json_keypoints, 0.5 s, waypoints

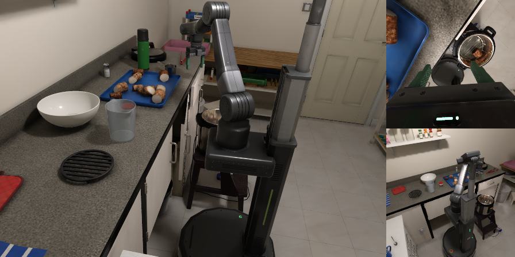R 302 -566 1088, -1 0 -100, -80 -60 0, 89. Base. Camera 154 1137 1640, 7 -86 -50, -99 -11 6
{"arm": {"points": [302.7, -566.1, 1207.7, 345.4, -533.1, 1087.5, 258.8, -598.8, 1087.9]}, "base": [0.0, 0.0, 0.000]}

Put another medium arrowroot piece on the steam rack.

{"arm": {"points": [439.7, -553.7, 1219.9, 491.4, -535.7, 1100.1, 388.4, -570.5, 1099.8]}}
